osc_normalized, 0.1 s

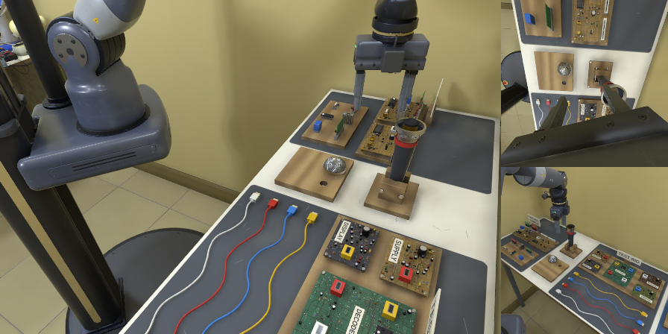R 547 -295 207, 0 -1 -100, 86 -51 1, 69. Base. Camera 131 -755 515, 25 75 -61, 93 -35 -6

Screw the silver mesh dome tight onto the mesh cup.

[-0.040, 0.066, -0.103, -0.001, -0.001, 0.229, -0.25, 0.000, 0.000, 0.000]
